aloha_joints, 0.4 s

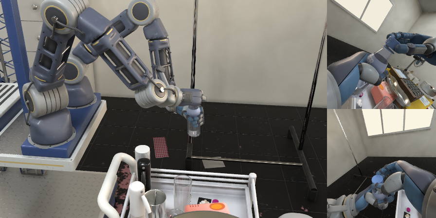R joints 43 25 32 123 -83 -43 102, 685 -75 362, 6 85 -53, 100 -4 5, 22, tips 12 21 104, 20 56 106, 5 56 105, -8 36 47. L joints 4 47 15 123 -46 -73 86, 690 -105 289, 4 -100 -6, -100 -3 -4, 0, tips 13 -33 99, 18 -45 100, 5 -39 101, -9 -43 97. Torso joints 287. Camera 714 -1183 913, -10 87 -48, 99 12 0
[0.075, 0.819, 0.260, 2.154, -0.803, -1.282, 1.504, 0.00, 0.013, -0.033, 0.099, 0.018, -0.045, 0.100, 0.005, -0.039, 0.101, -0.009, -0.043, 0.097, 0.744, 0.436, 0.567, 2.153, -1.455, -0.743, 1.787, 0.28, 0.012, 0.021, 0.104, 0.020, 0.056, 0.106, 0.005, 0.056, 0.105, -0.008, 0.036, 0.047, 0.287]

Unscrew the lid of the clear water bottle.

[0.108, 0.826, 0.241, 2.062, -1.060, -1.237, 1.647, 0.00, 0.017, -0.062, 0.082, 0.017, -0.037, 0.097, 0.004, -0.035, 0.099, -0.009, -0.040, 0.096, 0.744, 0.438, 0.567, 2.153, -1.457, -0.745, 1.785, 0.09, 0.019, 0.072, 0.069, 0.015, 0.026, 0.092, 0.004, 0.030, 0.091, -0.008, 0.035, 0.047, 0.287]
